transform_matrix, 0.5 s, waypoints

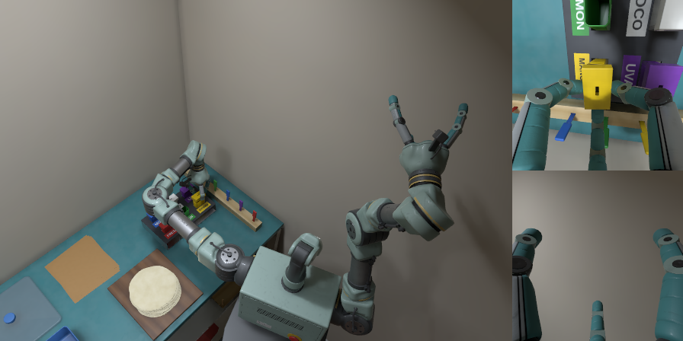R 229 -145 982, 96 21 18, 27 -86 -44, 142, tips 0 -82 147, 71 41 147, -71 41 147. L 406 521 116, -15 -11 -98, -19 98 -8, 35, tips 0 26 146, 23 -13 147, -20 -12 146. Base. Camera -511 -8 1533, 62 19 -76, 37 -93 7
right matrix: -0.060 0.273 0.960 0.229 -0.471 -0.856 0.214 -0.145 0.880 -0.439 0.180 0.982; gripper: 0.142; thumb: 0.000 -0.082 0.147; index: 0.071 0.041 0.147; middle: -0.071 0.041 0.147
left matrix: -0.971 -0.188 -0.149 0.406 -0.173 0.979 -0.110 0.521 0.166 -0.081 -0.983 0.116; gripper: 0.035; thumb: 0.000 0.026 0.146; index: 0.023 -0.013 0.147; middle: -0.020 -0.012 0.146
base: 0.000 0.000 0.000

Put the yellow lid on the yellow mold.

right matrix: -0.060 0.273 0.960 0.230 -0.471 -0.856 0.213 -0.145 0.880 -0.440 0.180 0.982
left matrix: -0.978 -0.184 -0.099 0.399 -0.177 0.981 -0.078 0.517 0.112 -0.059 -0.992 0.113; gripper: 0.019; thumb: 0.000 0.015 0.143; index: 0.011 -0.004 0.141; middle: -0.011 -0.006 0.142
